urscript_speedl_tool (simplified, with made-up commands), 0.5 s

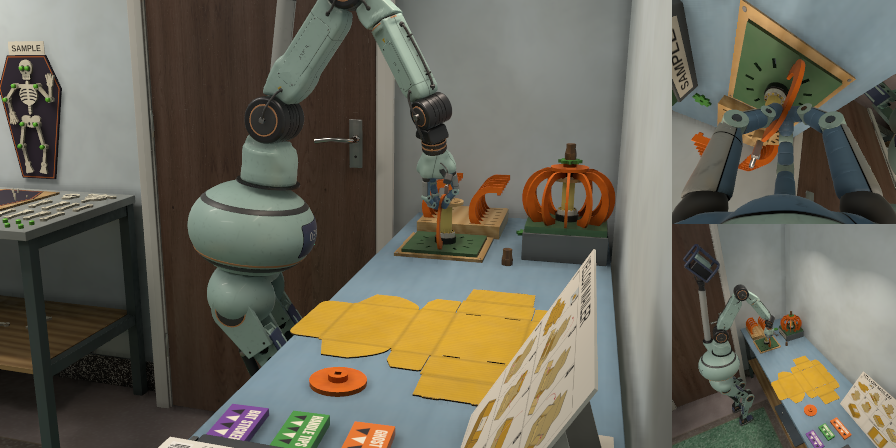R 255 391 1819, 14 94 31, -94 3 34, 2, tips 0 -10 146, 6 6 144, -5 6 144. Base. Camera 1307, 0 24 97, 100 1 0

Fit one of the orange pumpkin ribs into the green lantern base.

speedl(in_tool([0.004, -0.001, 0.008, 0.01, 0.00, 0.02]), a=5)
rq_move(248)
set_thumb([0.000, -0.011, 0.009])
set_index([0.011, 0.008, 0.012])
set_middle([-0.012, 0.006, 0.012])
set_base([0.000, 0.000, 0.000])
